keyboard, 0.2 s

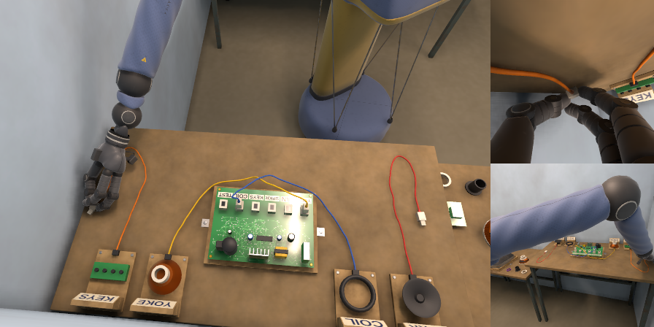R -447 830 319, -42 51 -75, 74 -29 -61, 0, tips 0 -14 174, 15 18 179, -15 -2 173. Base. Camera 855, -2 89 46, 100 2 0

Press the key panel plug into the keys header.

> d1 thumb 0 1 0 index 0 -1 0 middle 0 -1 0
